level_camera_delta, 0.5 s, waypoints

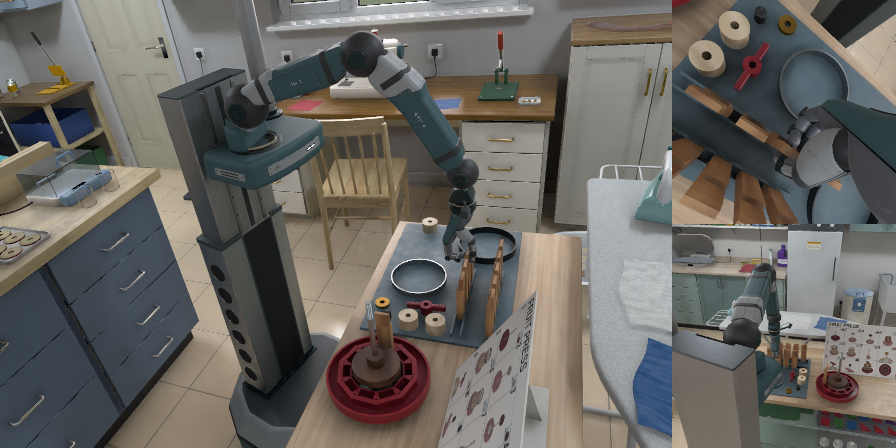R 245 802 1046, 53 80 -29, -70 60 38, 0, tips 18 54 117, 22 65 94, 4 71 99. Base. Camera 1699, -7 53 85, 99 14 0

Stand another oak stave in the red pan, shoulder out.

R500478500500500500500t507511493i500500500m500497501 B500500500
